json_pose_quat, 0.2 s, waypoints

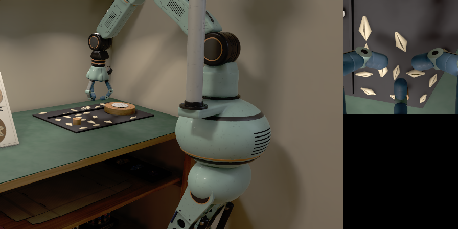R 546 64 90, 4 -1 -100, -96 29 -4, 32, tips 0 -26 133, 20 12 133, -20 12 133. Base. Camera -804 1252 518, 60 -76 -25, -77 -63 9
{"arm": {"position": [0.546, 0.064, 0.090], "rotation": [0.011, -0.598, 0.802, -0.016], "gripper": 0.032, "thumb": [0.000, -0.026, 0.133], "index": [0.020, 0.012, 0.133], "middle": [-0.020, 0.012, 0.133]}, "base": [0.000, 0.000, 0.000]}

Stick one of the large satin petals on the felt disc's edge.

{"arm": {"position": [0.550, 0.064, 0.088], "rotation": [0.008, -0.598, 0.801, -0.009], "gripper": 0.023, "thumb": [0.000, -0.025, 0.133], "index": [0.016, 0.009, 0.130], "middle": [-0.016, 0.009, 0.130]}}
